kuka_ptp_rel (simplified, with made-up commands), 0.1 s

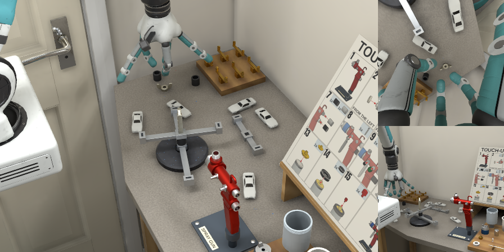R joints -26 28 112 0 40 -58, 495 215 116, -2 -1 -100, 9 100 -1, 35, tips 0 -26 147, 112 -37 129, 15 21 146, -15 20 146, -111 -36 131. Torso joints 759. Base. Camera 68 -989 1030, 28 70 -66, 91 -41 -4

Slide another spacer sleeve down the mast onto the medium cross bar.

PTP_REL {A1 -1.89, A2 2.78, A3 -2.65, A4 -0.48, A5 -0.53, A6 0.89}
GRIP(34.9)
